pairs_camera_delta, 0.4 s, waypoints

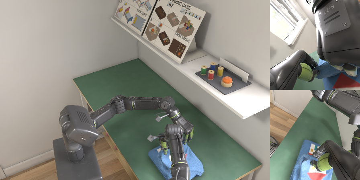R 150 310 1416, 10 87 48, -23 -45 86, 3, tips 14 34 125, 21 51 126, 4 53 125, -13 50 122, -28 49 110. L 260 269 1461, 16 85 51, -71 -26 65, 1, tips 15 -35 124, 22 -52 126, 1 -50 127, -12 -47 122, -28 -49 109. Base. Camera 1239, -6 -81 -59

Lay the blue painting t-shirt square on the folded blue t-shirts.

R: position x=-35 y=+11 z=+88 rotation rx=-5.8 ry=+1.2 rz=-1.1 grip=-3 thumb thumb_x=+5 thumb_y=+39 thumb_z=-20 index index_x=-3 index_y=-22 index_z=-11 middle middle_x=+1 middle_y=-9 middle_z=-4 ring ring_x=+1 ring_y=-6 ring_z=-3 little little_x=+0 little_y=+0 little_z=+0 | L: position x=-34 y=+11 z=+88 rotation rx=-4.2 ry=+2.6 rz=-3.2 grip=-1 thumb thumb_x=+5 thumb_y=-37 thumb_z=-18 index index_x=-3 index_y=+24 index_z=-12 middle middle_x=+4 middle_y=+13 middle_z=-7 ring ring_x=+0 ring_y=+0 ring_z=+0 little little_x=+0 little_y=+0 little_z=+0 | base forward=+0 left=+0 turn_left=+0.0
